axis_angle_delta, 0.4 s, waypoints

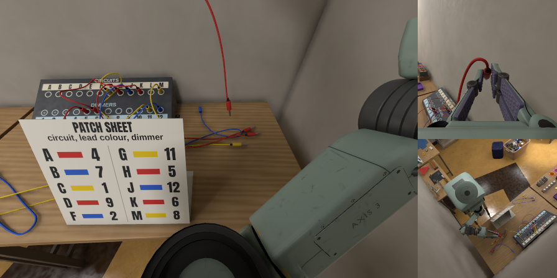R 729 -45 1520, 76 65 8, 62 -75 23, 15. Base. Head -2 47. Camera 236 -3 1312, 68 -2 -73, -3 -100 0

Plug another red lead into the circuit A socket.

gripper: 0.0
base: 0.0 0.0 0.0
